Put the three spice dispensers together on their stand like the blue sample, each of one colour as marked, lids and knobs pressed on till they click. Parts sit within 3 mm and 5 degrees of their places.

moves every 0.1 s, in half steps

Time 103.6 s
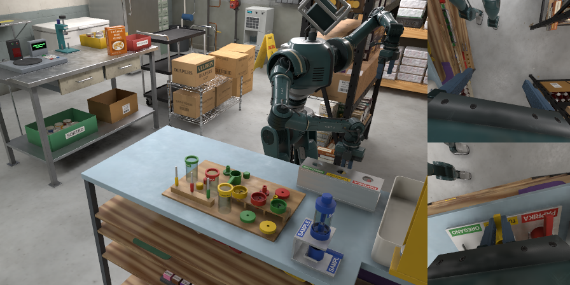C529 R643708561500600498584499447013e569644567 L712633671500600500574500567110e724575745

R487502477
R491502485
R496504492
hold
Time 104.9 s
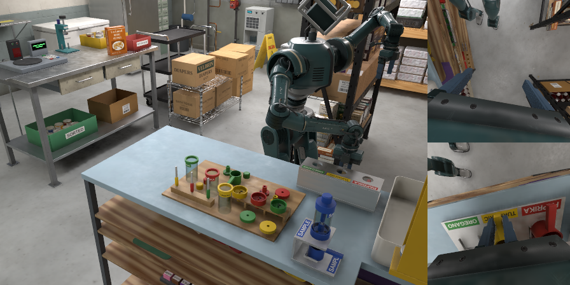C529 R640709557499600499585500447023e567644567 L712633671500600500574500567110e724575745

hold
R500494500
R500466500
R498436498500498500526
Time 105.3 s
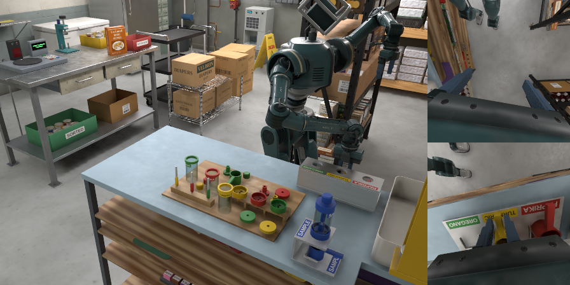C529 R640706557499600499585500447024e567643567 L712633671500600500574500567110e724575745

R488414499500490500500
R474410498500480500500
R451434493500462500500
R431468490500446500500
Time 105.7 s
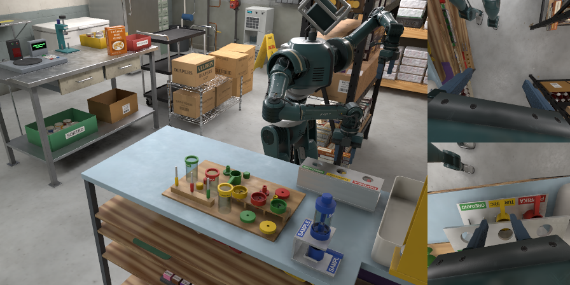C529 R636689556500600498590499456048e561636566 L712633671500600500574500567110e724574745

R419490491502438502500
R417498491502438502500
R419500491502438500500
R421500491500436500500
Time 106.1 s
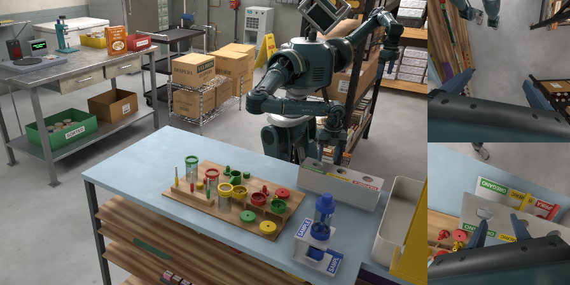C529 R617687554500600499600500506050e544630572 L712633671500600500574500567110e724575745

R419502491500436502500
R419502491502436502500
R419500491502436500500
R421500491500436500500
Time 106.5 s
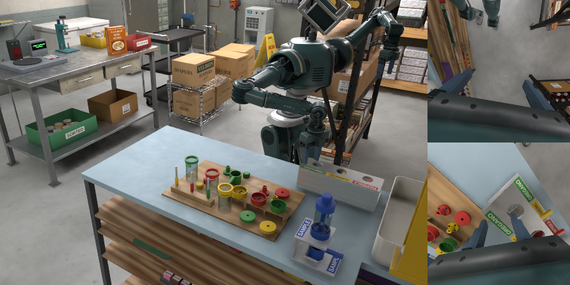C529 R600687552501600500586500551050e531622580 L712633671500600500574500567110e724575745

R419502491500436502500
R419502491500436502500
R419500489500436500500
R421500491502436500500e467470544
